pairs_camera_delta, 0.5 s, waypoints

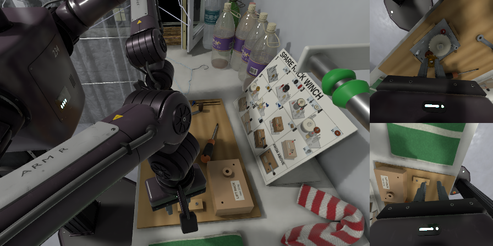R -18 192 471, 0 69 72, -93 26 -25, 28. L -64 23 669, -1 69 72, 64 -56 54, 17. Base. Camera 626, 0 -69 -72

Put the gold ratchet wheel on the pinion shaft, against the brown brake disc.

R: position x=+0 y=-1 z=+1 rotation rx=-0.1 ry=+0.0 rz=+0.0 | L: position x=+2 y=+9 z=-8 rotation rx=-0.3 ry=+0.5 rz=+0.3 grip=-16 | base forward=+0 left=+0 turn_left=+0.0
